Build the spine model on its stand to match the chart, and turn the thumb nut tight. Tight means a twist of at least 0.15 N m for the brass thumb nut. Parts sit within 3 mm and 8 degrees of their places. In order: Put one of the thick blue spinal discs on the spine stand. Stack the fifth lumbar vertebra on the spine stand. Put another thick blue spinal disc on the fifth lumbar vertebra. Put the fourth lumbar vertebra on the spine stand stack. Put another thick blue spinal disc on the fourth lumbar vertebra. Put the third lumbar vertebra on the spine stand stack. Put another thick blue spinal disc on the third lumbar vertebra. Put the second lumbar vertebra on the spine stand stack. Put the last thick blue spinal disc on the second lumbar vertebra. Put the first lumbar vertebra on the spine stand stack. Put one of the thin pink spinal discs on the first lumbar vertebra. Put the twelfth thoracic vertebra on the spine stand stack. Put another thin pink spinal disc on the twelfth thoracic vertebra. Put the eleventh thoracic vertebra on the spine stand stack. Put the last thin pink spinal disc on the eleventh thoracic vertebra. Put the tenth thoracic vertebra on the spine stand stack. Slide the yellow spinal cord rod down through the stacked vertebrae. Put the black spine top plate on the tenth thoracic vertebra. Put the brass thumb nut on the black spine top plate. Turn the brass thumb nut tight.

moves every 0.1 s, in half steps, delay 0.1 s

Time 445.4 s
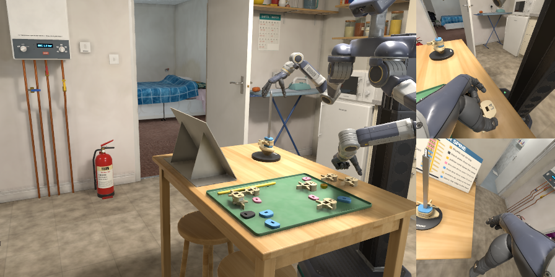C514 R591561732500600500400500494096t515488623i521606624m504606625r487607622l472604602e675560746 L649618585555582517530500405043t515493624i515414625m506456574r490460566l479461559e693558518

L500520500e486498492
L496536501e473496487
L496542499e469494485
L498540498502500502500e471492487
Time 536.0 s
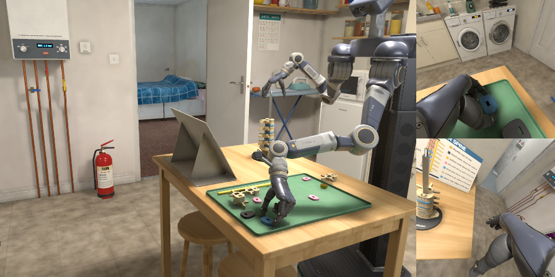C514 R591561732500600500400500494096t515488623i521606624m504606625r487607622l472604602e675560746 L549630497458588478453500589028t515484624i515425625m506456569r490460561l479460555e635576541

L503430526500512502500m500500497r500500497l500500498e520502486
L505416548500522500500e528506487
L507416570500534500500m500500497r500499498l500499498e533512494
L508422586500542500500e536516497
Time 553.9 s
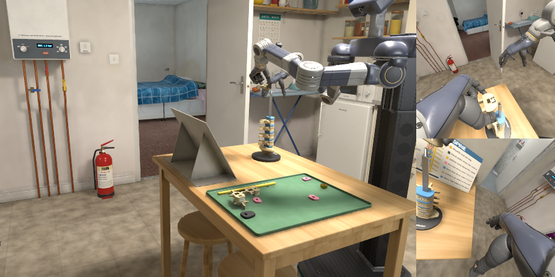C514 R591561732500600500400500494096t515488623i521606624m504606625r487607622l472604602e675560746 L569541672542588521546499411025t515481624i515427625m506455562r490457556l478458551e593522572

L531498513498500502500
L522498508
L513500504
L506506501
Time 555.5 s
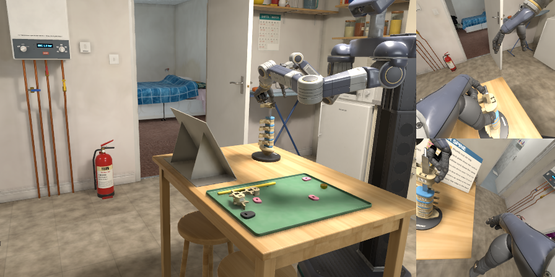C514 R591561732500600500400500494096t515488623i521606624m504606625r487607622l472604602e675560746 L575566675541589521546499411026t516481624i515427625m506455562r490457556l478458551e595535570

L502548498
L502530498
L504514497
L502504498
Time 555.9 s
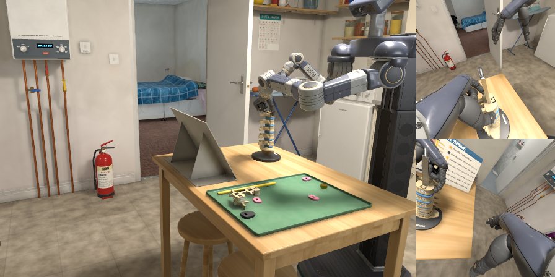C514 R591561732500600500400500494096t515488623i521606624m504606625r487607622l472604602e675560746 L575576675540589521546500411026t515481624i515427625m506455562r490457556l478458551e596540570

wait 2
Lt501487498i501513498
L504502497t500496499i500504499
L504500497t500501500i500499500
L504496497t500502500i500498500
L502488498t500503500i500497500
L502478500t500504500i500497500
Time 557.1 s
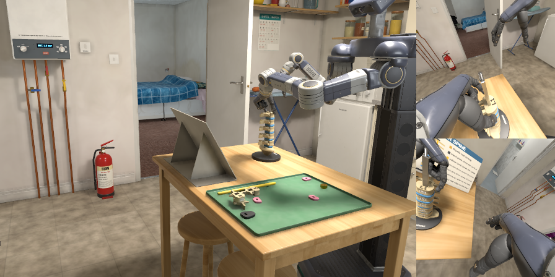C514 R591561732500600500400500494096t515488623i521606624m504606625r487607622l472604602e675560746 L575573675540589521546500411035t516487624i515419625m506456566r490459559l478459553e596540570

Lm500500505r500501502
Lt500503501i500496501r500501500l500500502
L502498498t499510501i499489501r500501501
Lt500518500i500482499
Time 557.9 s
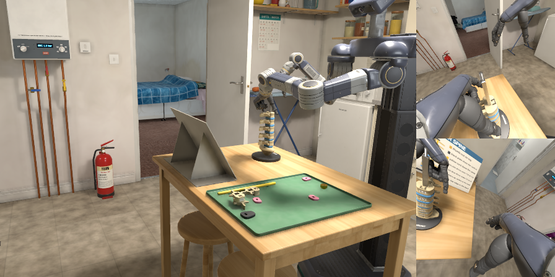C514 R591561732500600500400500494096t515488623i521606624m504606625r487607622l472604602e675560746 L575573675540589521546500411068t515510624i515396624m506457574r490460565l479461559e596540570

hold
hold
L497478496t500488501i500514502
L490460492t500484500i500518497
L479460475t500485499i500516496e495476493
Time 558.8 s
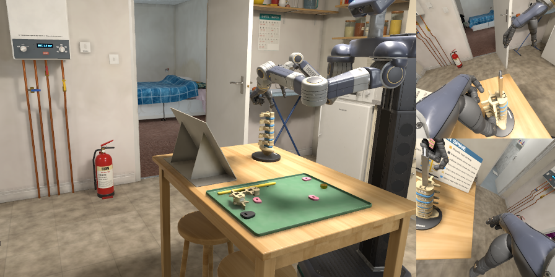C514 R591561733500600500400500494096t515488623i521606624m504606625r487607622l472604602e675560746 L568566663537589525556499417036t515489615i515418614m506457574r490460566l479461559e596536562

L506528399500446500500t500497501i501507496m500500499r500500499l500500499
L512530408500444500500t500500499i500501499m500500501r500500501l500501500
L515528416500444498500t500495497i500503500m500500499r500500499l500500499e555506421
L516528422502444498500t501492495i501505500m500500497r500500497l500500498e555510433
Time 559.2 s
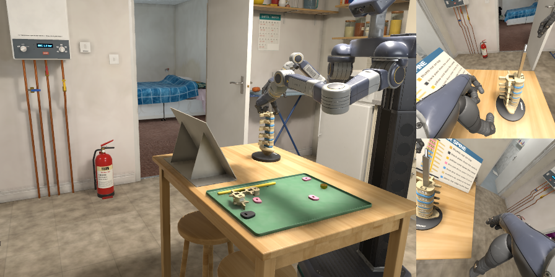C514 R591561732500600500400500494096t515488623i521606624m504606625r487607622l472604602e675560746 L569572642524589538585500448031t515485611i515422611m506457574r490460566l479461559e607539538

L519528423500444500500t500490497i501509499l501500497
L519528425500444500500m500500497r500500497l501499497
L517528428500444500500t500505500i500496498m500500503r500500503l500500502
L518528432500444500500t500509500i499492498r500500502
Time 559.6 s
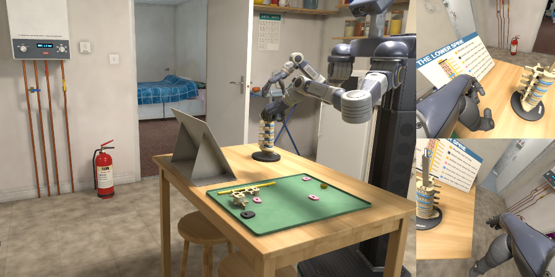C514 R591561732500600500400500494096t515488623i521606624m504606625r487607622l472604602e675560746 L572579625506589546599500488017t515475607i516430610m506456570r490460562l479460556e620544525

L520526433500444500500i499492498e543542490
L520526433498444500500r500500502e538540495
L521528435498444498500l500500501e533542504
L521530435500444498500e530540511
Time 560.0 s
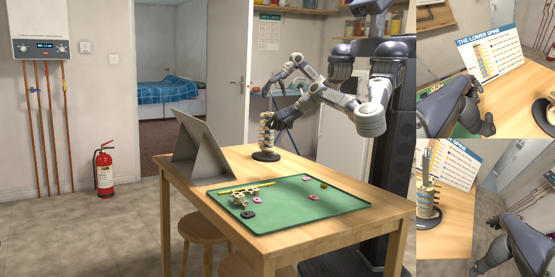C514 R591561732500600500400500494096t515488623i521606624m504606625r487607622l472604602e675560746 L575584611486588544595500531031t516485608i516421608m506456574r491460565l479461559e631554522

L521530435498442500500e526540511
L523532437498442498500e523540516
L523532439498444498500e522538518
L523532437498444498500e522536518
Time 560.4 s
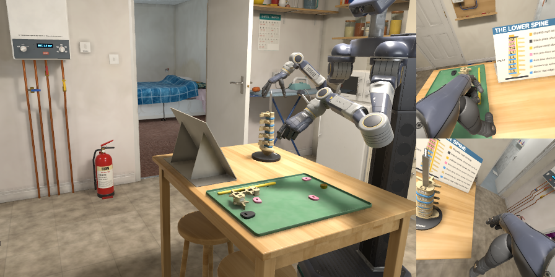C514 R591561732500600500400500494096t515488623i521606624m504606625r487607622l472604602e675560746 L579591597468588535574500568031t516485608i516421608m506456574r491460566l478461560e638563524

L523534437498442498500e522538518
L525534436498442498500e522534520
L525534436500444498500e526532520
L525536436500444498500e530530519
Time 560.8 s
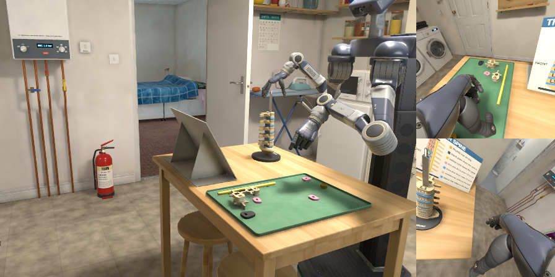C514 R591561732500600500400500494096t515488623i521606624m504606625r487607622l472604602e675560746 L584598582457588518538500593031t516485608i516421608m506456574r491460566l478461560e644571528

L527536434498444500500e535532522
L526538432498444500500e567554545
L528542430500444498500e593570573
L531544427500444498500e588558580
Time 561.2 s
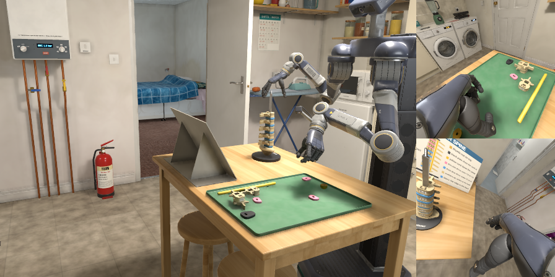C514 R591561732500600500400500494096t515488623i521606624m504606625r487607622l472604602e674560746 L589606567453588498496500600031t516485608i516421608m506456574r491460566l478461560e655580534

L531548425498444500500e572542574
L528552428498450500500e551528558
L525554435500458500500
L520546452500472500500
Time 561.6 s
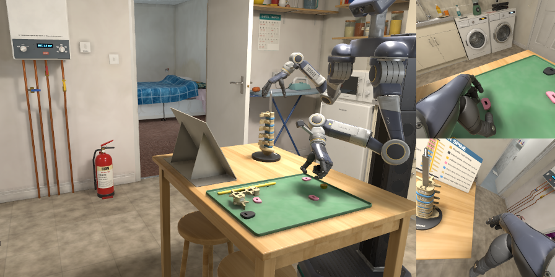C514 R591561732500600500400500494096t515488623i521606624m504606625r487607622l472604602e674560746 L596617550458588480457500590031t516485608i516421608m506456574r491460566l478461560e671589550

L513534473500486500500
L508518488
hold
L500500500500500500500
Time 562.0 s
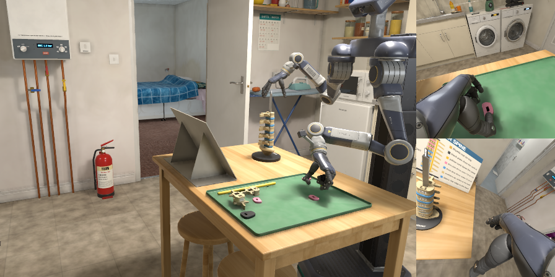C514 R591561732500600500400500494096t515488623i521606624m504606625r487607622l472604602e674560746 L598624545460588476448500585031t516485608i516421608m506456574r491460566l478461560e674590550

hold
hold
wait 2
L502498500
hold
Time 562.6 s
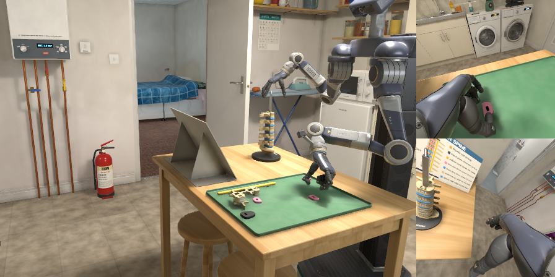C514 R591561732500600500400500494096t515488623i521606624m504606625r487607622l472604602e674560746 L598623545460588476448500585031t516485608i516421608m506456574r491460566l478461560e674590551

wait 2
L502518500500504502500
L504538499500508502500
L504544497
L504540499500504500500
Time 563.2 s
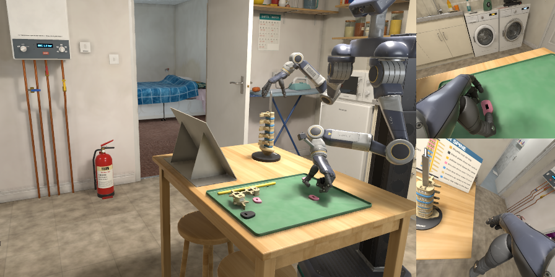C514 R591561732500600500400500494096t515488623i521606624m504606625r487607622l472604602e674560746 L598628545459588477451500587031t516485608i516421608m506456574r491460566l478461560e675589548

L502530502
L502518500
hold
hold
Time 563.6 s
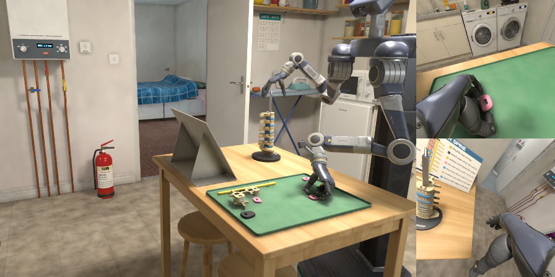C514 R591561732500600500400500494096t515488623i521606624m504606625r487607622l472604602e674560746 L598634545458588477452500588031t516485608i516421608m506456574r491460566l478461560e675588548

L502500498
hold
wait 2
Lt501496499i501505500
hold
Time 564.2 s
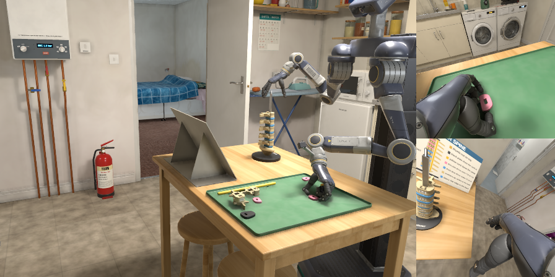C514 R591561732500600500400500494096t515488623i521606624m504606625r487607622l472604602e674560746 L598635545458588477452500588031t516485608i516421608m506456574r491460566l478461560e675588548

Li501504499
Lt500495499i500506499
Lt500496500i500505500
Li500505500
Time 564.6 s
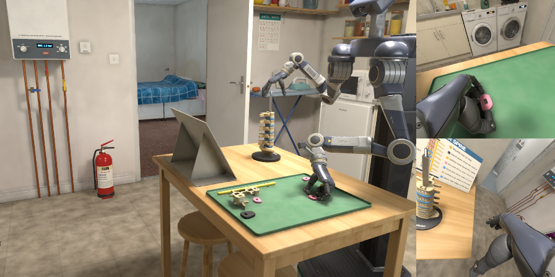C514 R591561732500600500400500494096t515488623i521606624m504606625r487607622l472604602e674560746 L598635545458588477452500588022t516479606i517428607m506456574r491460566l478461560e675588548

Lt500501500i500501500
Lt500497499i501505498m500500498r500500498l501500498
L502500500t500493498i501508497m500500497r500500497
Lt500491498i501508497m500500497l501500497
L502488500i501509497m500500497r500500497
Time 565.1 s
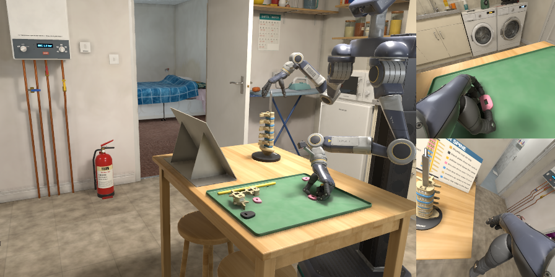C514 R591561732500600500400500494096t515488623i521606624m504606625r487607622l472604602e674560746 L598635545458588477452500588022t517480607i517429608m506456572r491460565l479461558e675588548

L502468500t500494498i501506498m500500497r499500497l500500497
L498442511500506500500t500495498i501505498m500500497
L494420525500518500500m500500497r500500497l500500498
L489412543500534500500i501506498m500500497l500499498
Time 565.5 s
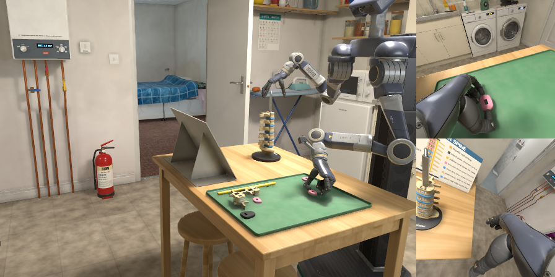C514 R591561732500600500400500494096t515488623i521606624m504606625r487607622l472604602e674560746 L598628546458588478454500589022t517479607i517429608m506456569r490460561l479461555e675588547

L484412560500546500500t500494498i501507498m500500497r500499497l500499498
L480420569500552502500t500493498i501508497m500500497l500499498
L478428571500556502500t500492498i501509497r500499498l500499498
L479436573498558500500t501491497i502510496m500499498r500499498
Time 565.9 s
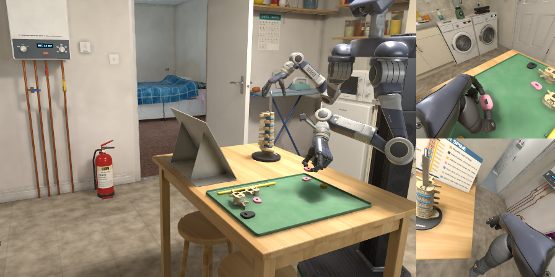C514 R591561732500600500400500494096t515488623i521606624m504606625r487607622l472604602e674560746 L594609559453588493484500599021t517479607i517429608m507456565r490459558l478460553e671586543

L480442571498558500500t501490497i502511496
L480448567500556502500r499499499l500499499
L481450564500556502500r499499499
L481452564500556500500
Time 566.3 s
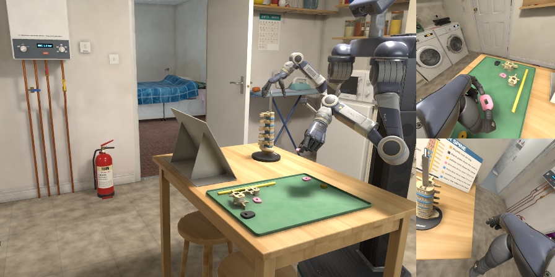C514 R591561732500600500400500494096t515488623i521606624m504606625r487607622l472604602e674560746 L589596576455588513528500596022t517479607i517429608m506455563r490458557l478459551e664585541

L481454564500556500500
L479456565500556502500
L479458565502556502500e455484490
L481458562502556500500e447478485
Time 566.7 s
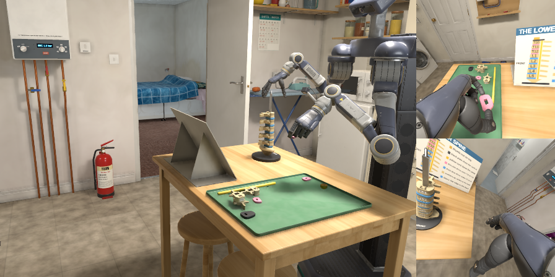C514 R591561732500600500400500494096t515488623i521606624m504606625r487607622l472604602e674560746 L585585591464588530566501575022t517479607i517429608m506455563r490458556l478458551e656584541

L481458562500556500500e443472486
L481460564500556500500e438468485
L479462565500556502500e439464487
L480462567500556502500e437460491
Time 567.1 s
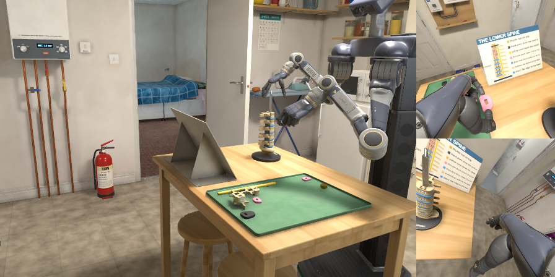C514 R591561732500600500400500495096t515488623i521606624m504606625r487607622l472604602e675560746 L580576606481589542591500540022t517479607i517429608m506455563r490458556l478458551e642578538

L482462566502556500500e436456495
L480462569502556500500e435454502
L480462571500556500500
L481462573500556500500
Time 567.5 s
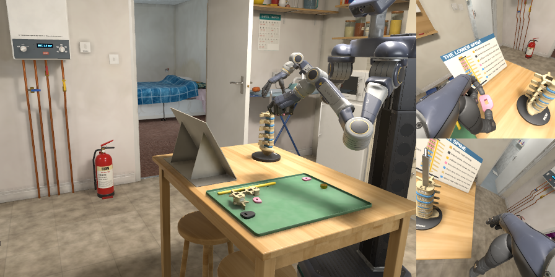C514 R591561732500600500400500494096t515488623i521606624m504606625r487607622l472604602e675560746 L576568622501589546600500498022t517479607i517429608m506455563r490458556l478458551e627568537

L479462575502556500500
L480462579502556500500
L481460583500556500500
L481460587500556500500
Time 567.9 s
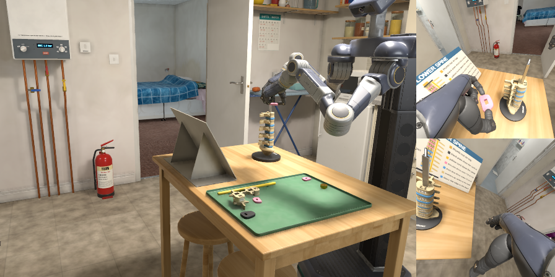C514 R591561732500600500400500494096t515488623i521606624m504606625r487607622l472604602e675560746 L572559639521589542589500455022t517479607i517429608m506455563r490458556l478458551e611557545

L482458593500554500500e440440584
L487458596500552500500e448438595
L493462595502546502500e461442599
L502472577502536502500
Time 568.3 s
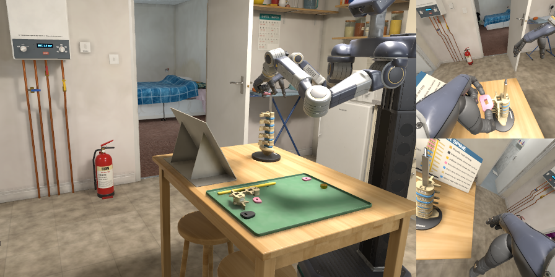C514 R591561732500600500400500494096t515488623i521606624m504606625r487607622l472604602e675560746 L569550660536589529563499422022t517479607i517429608m506455563r490458556l478458551e598543564

L511484551500524500500
L513494526500512500500t499491497i501509497r500499500
L507498507t499494498i501506498
L502498498t499495498
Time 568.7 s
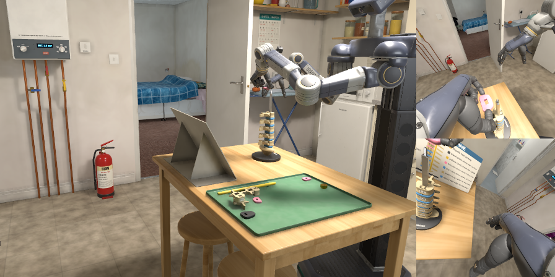C514 R591561733500600500400500495096t515488623i521606624m504606625r487607622l472604602e675560746 L570545673542588521546500411022t517479607i517429608m506455563r490458556l478458551e594536578

hold
hold
L515502505502502500500
L526502511
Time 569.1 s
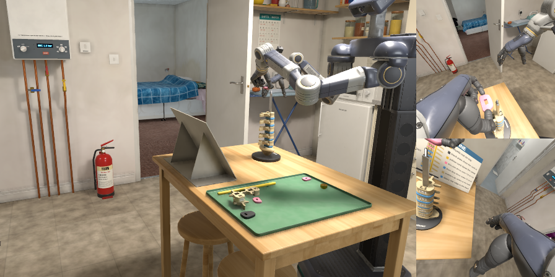C514 R591561732500600500400500494096t515488623i521606624m504606625r487607622l472604602e675560746 L570545673542588521546500411022t516479607i517429608m506455563r490457556l478458551e594536578

L526502511502504500500
L524502508502504500500
L517500505502502500500
L511500502
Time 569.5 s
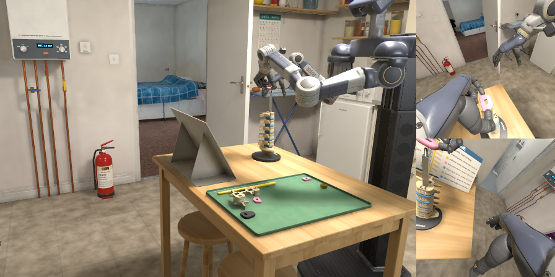C514 R591561732500600500400500494096t515488623i521606624m504606625r487607622l472604602e675560746 L575546676542588522543501410022t516479607i517429608m506455563r490457556l478458551e595538579

L506506501
L502512500
L502516498
L502520498
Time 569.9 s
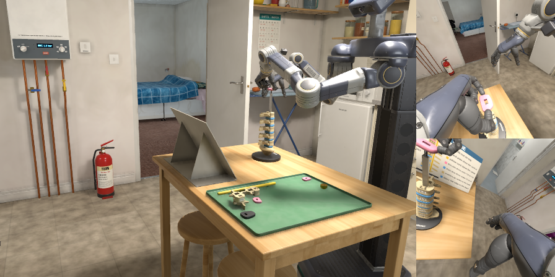C514 R591561732500600500400500494096t515488623i521606624m504606625r487607622l472604602e675560746 L576548676543588522543501410022t516479607i517429608m506455563r490457556l478458551e595539579

L502522498
L504526497
L504536497
L502550498t500495498
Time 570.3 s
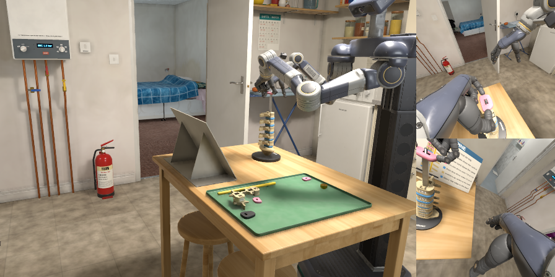C514 R591561732500600500400500494096t515488623i521606624m504606625r487607622l472604602e675560746 L576553676543588522543502410022t517479607i517429608m506455563r490457556l478458551e596543578

L502564498l501501501e511530492
L502574498e514534489
L502570500
L502554500
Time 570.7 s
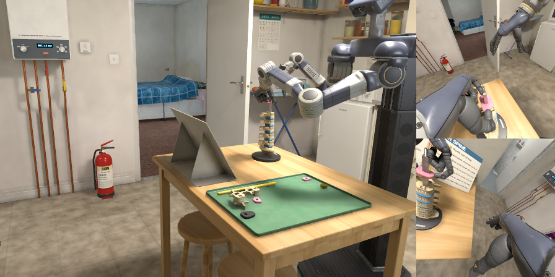C514 R591561732500600500400500494096t515488623i521606624m504606625r487607622l472604602e675560746 L576567676543588522543501410022t517479607i517429608m506455563r490457556l478459551e599550576

L502534500
L502518500
Li500506498
Lt500494498i500507498l500499500
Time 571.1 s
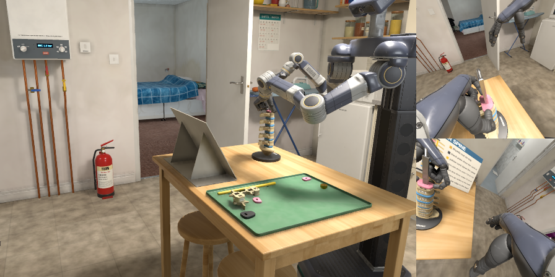C514 R591561732500600500400500494096t515488623i521606624m504606625r487607622l472604602e675560746 L576575676543588522543502410022t517479607i517429608m506455563r490457556l478459552e601554576

Lt500493498i501508498
Lt500492497i501509497
Lt500491497l500500499
Lt501493502i500505504
Lt500502511i498492514m500501503r500501501l500501500
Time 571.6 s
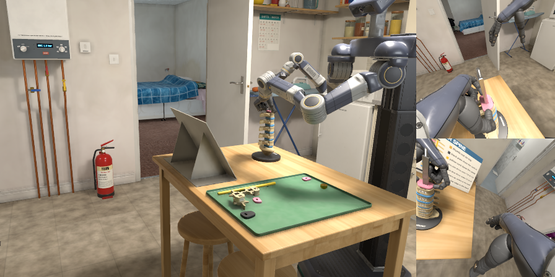C514 R591561732500600500400500494096t515488623i521606624m504606625r487607622l472604602e675560746 L576575676542588522543502410022t517479607i517429608m506455563r490457556l478458551e601554576

Lt499517517i497473516m500501507r500502503l501502502
Lt497529514i497466511m500502508r500502507l501501503
Lt496530508i501476502m500501507r500501505l501502507
Lt499518500m500500505
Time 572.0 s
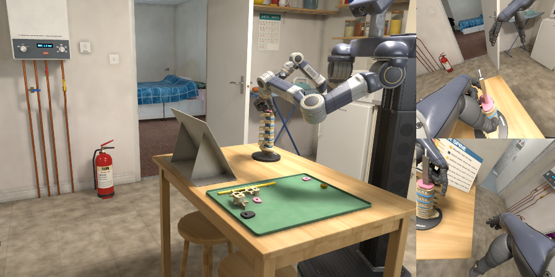C514 R591561732500600500400500494096t515488623i521606624m504606625r487607622l472604602e675560746 L576576676543588522543501410056t516500625i513399625m506457570r490459561l478460553e601554576

Lt500508498i502498499r500500502
Lr500500502
Lr500500502l500500502
L499488496t500490501i500507500r500501503
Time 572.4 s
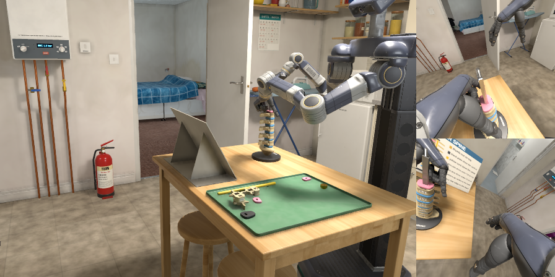C514 R591561732500600500400500495096t515488623i521606624m504606625r487607622l472604602e675560746 L576576676543588522543501410069t515512623i516399625m506457574r490459564l479461558e601554576

L495468495t500484501i500511500
L483458483t500485501
L467462465t500497500i500501500
L455478441500494502500t500490500i500508500m500500498r500499498l501500498
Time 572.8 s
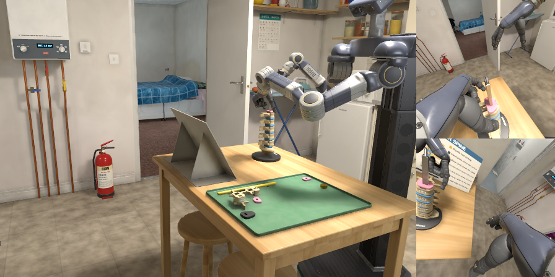C514 R591561733500600500400500494096t515488623i521606624m504606625r487607622l472604602e675560746 L573569674543588522543501410048t515497624i516410625m506457574r490460566l478461560e600552576

L450498416500486502500t500495500i500504500m500499500r500499500l501500500e504500444
L451516399498478502500t500488500i500511500m500500498r500499498l501500498
L458524392498474502500t500503500i500498500m500500501r500500501l500500501
L464530391498472502500
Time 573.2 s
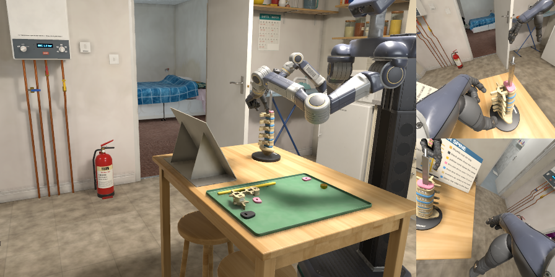C514 R591561732500600500400500494096t515488623i521606624m504606625r487607622l472604602e675560746 L562570655538589526554502416038t515489625i516416626m506456573r490459565l479461559e601552565

L468534390496470503500
L474536389496468503500e549530432
L476538389496466503500e552528438
L478540388496466501500e555530447
